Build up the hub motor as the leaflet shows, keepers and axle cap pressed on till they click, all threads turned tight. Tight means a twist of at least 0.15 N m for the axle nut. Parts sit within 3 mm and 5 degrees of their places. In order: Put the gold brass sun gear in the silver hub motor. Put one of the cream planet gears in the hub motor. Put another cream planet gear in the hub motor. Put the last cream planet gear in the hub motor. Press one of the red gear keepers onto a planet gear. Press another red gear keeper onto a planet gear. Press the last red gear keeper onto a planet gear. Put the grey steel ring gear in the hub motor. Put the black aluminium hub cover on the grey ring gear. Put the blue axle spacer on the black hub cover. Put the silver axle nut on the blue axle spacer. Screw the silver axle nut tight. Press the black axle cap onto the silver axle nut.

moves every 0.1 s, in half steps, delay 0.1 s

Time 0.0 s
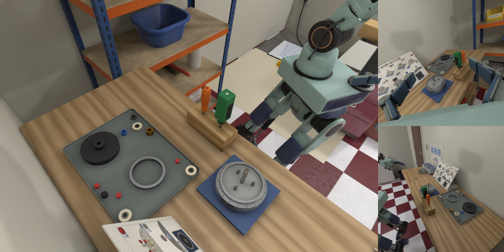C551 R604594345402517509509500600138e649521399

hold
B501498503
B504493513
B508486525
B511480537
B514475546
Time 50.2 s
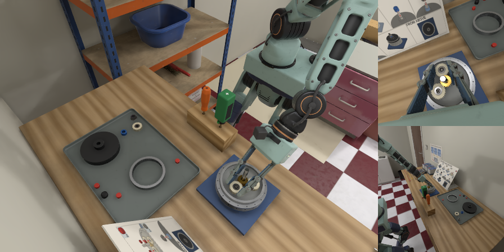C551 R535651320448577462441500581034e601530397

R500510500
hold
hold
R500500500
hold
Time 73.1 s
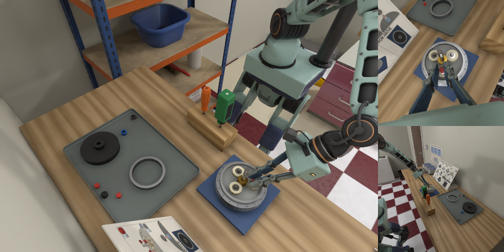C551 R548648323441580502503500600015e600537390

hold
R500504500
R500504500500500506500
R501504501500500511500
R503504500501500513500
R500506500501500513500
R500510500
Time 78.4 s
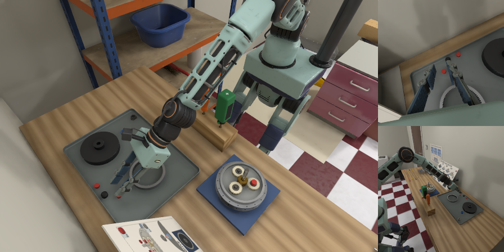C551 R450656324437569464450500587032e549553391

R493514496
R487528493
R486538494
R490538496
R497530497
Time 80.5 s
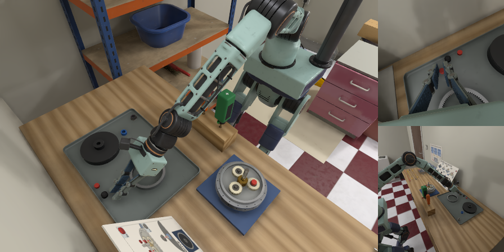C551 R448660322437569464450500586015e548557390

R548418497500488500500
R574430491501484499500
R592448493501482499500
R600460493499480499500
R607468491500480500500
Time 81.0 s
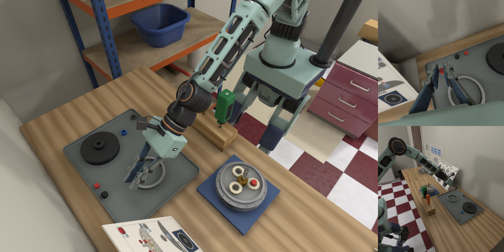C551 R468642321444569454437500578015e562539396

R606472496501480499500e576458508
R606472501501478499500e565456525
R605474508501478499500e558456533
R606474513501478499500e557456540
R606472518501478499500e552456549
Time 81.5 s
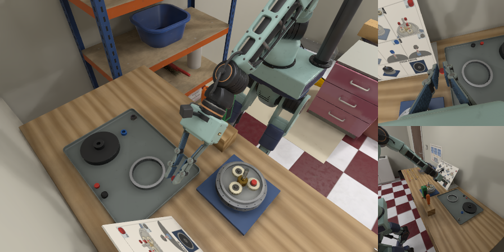C551 R497634321454569444423500563015e582527402

R603472524500478500500e544458558
R602474528500480500500e535458566
R603474532501480499500e533458575
R603478535501482499500
R600490535500482497500
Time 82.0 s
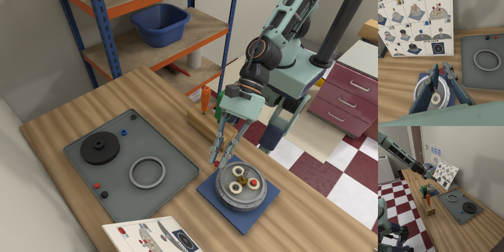C551 R525626329465569437412499548015e593516420

R583520530500486497500
R561546521501492499500
R534552511
R510540504
R499524501
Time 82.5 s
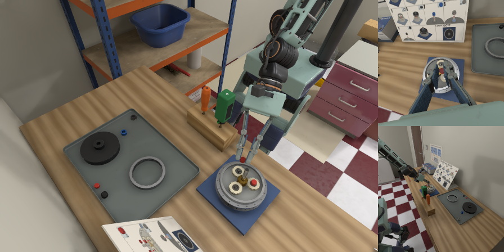C551 R539635334470569435409500542015e601518417

hold
hold
hold
R500510500
R500522500
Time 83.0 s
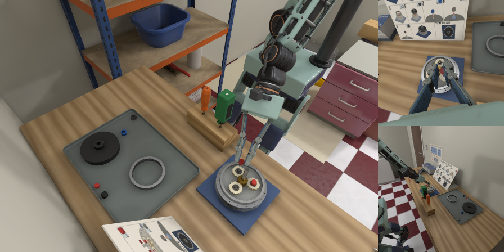C551 R539636334470569435409500542015e601519415

R500532500
R500534500
R500528500
R500520500
R501510501
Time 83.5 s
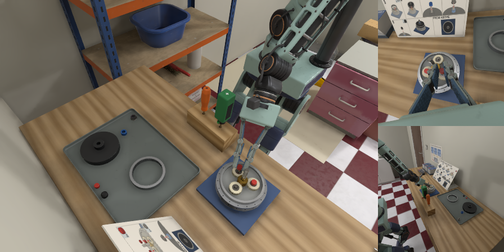C551 R538644334470569435409500542015e604524406

hold
hold
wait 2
R500502500
hold
R500506500
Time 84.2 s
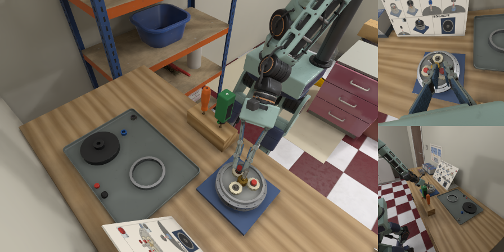C551 R539645334470569435409500542015e604524406

R500510500
R500512500
R500510500
R500510500
R500512500
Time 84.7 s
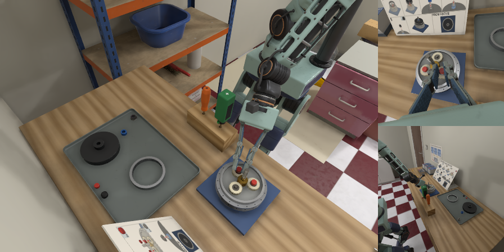C551 R539648334470569435409500542015e605526403

R500512500
R500516500
R500520500
R499500499
hold
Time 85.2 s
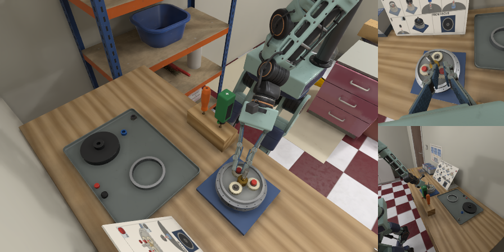C551 R539648334470569434409500542015e605527402

R499500499500500500500
hold
hold
hold
R500498500
hold
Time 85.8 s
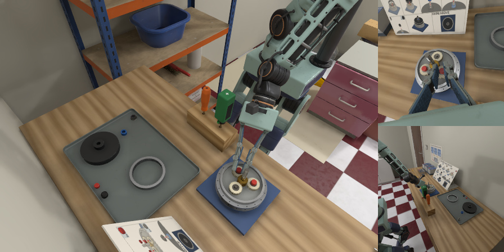C551 R539648334470569434409500542015e605527402

hold
R500498500500500500510
R500498500500500500507
R500498500
hold
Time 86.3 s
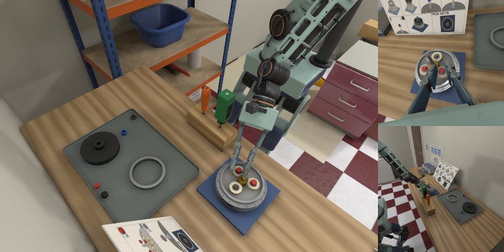C551 R539648334470569434409500542022e605527402

R500484500
R501454499
R496424499
R490406499
R469404497499502499510
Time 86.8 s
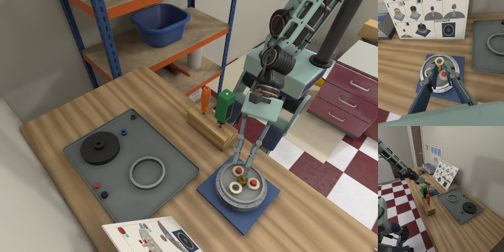C551 R538633334470569435409500542022e600517419

R442416499499504499500
R415432500499508501500
R401452500499510501500
R397466499499510501500
R390474500499510501500
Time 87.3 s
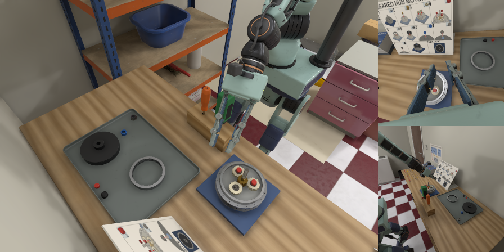C551 R515616334465569437413500549032e587513430

R391482499497510503500
R390490500497512503500
R388502501497512503500
R391516501497512500500
R394526499497512503500e456540436
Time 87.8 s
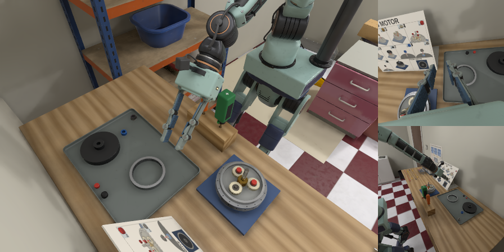C551 R485616335458568440418500557032e577520416

R395536500497512503500e452546438
R401544500497512503500
R402552501497512503500
R407558500497512503500
R409562500497512503500
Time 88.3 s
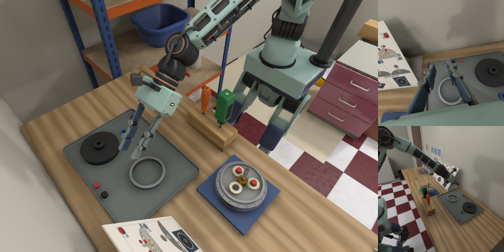C551 R457629335451566443425500566032e561535401

R412564500499512504500
R414568499499510504500
R421574494497510503500
R434576493497508503500
R453566493499506501500
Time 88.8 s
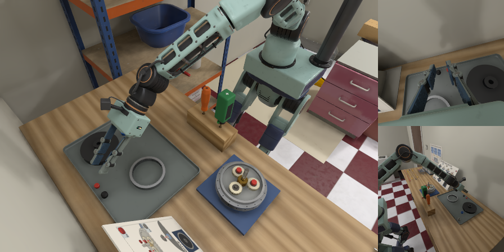C551 R435649335445565447431500572032e545555393

R475552492499504501500
R490534493
R500514494
hold
R500500500
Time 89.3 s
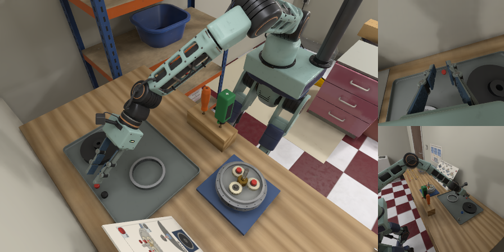C551 R432657333444564448432500573032e542563391

hold
R496508496
R490520490
R489534489
R492540494
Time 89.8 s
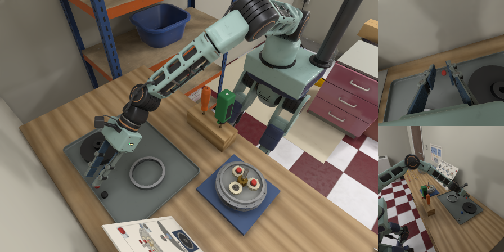C551 R430661332444564448432500573032e540567390

R494534497
R499524499
R500516500
hold
hold
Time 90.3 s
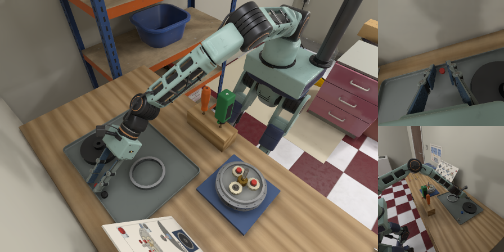C551 R429667332444564448432500573032e538572389

hold
R500500500500502500468
hold
hold
hold
hold
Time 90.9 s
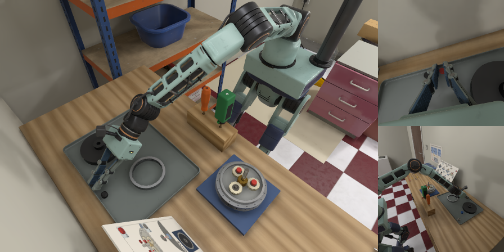C551 R429667331443564448433500574015e539572389

hold
hold
hold
R501472499
R506442497
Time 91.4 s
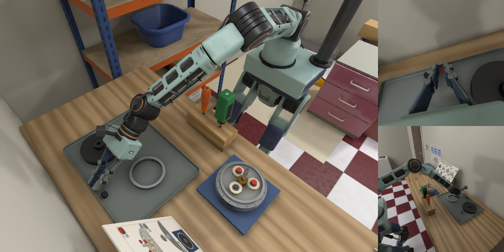C551 R429665331443564448433500574015e539570389

R527426493
R549426487
R572436479
R586452476503498500500
R592466473
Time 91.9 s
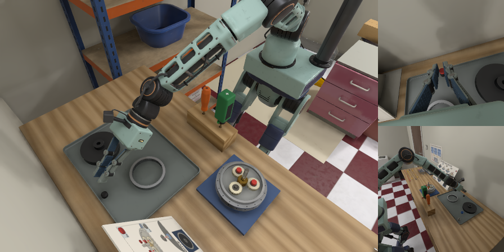C551 R444647327443564448432500574015e552552390

R596474472
R599476475
R600476476
R599474480
R599476483
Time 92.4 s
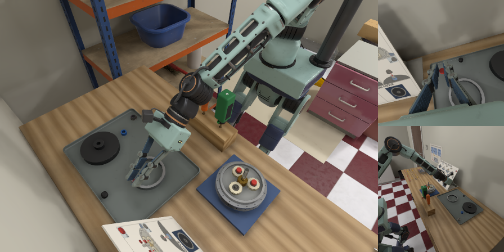C551 R470639320443564448432500573015e574541389

R602476486
R600476490
R602474494501498499500
R600474499
R599474503
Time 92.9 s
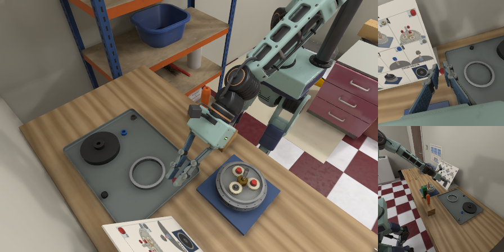C551 R498631318444564447431500573015e595533394

R600476504
R600476507
R599478508
R599492508
R593510506
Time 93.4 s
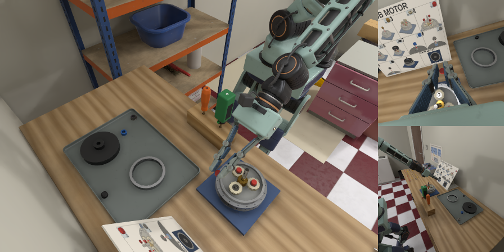C551 R525626320444564447431500572015e617528404

R566538504
R537560503
R516558499
R504540499
R500520500
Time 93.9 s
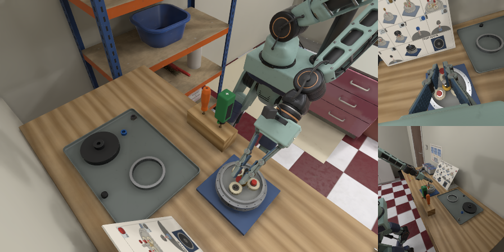C551 R536638320444564447431500573015e631539399

hold
hold
hold
R501508501
R501516501
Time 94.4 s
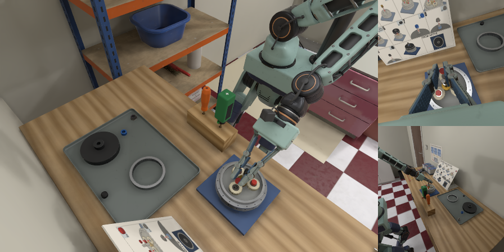C551 R536639320444564447431500573015e631540398

R500522500
R500522500
R500518500
R500512500
R500506500
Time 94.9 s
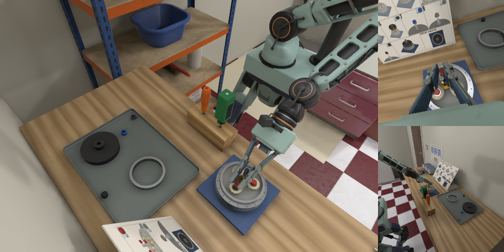C551 R536644320444564447431500572015e633545394

R500502500
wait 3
R500502500
R501504501
R501508501
R500510500
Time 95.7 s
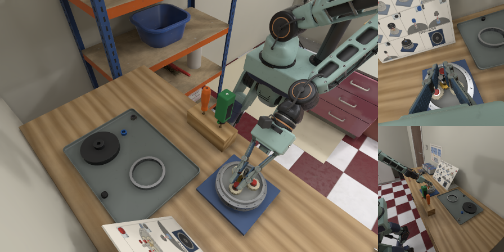C551 R536646320444564447431500572015e634546394

R500512500
R500512500
R499510501
R500510500
R500514500
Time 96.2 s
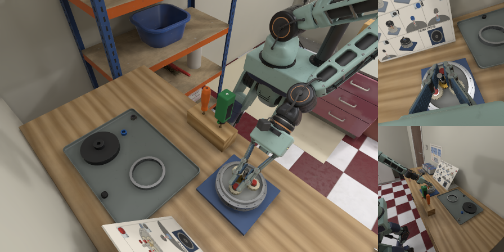C551 R536648320445564447431500572015e635548392

R500518500
R499502499500500500500
R499500499501500499500
hold
hold
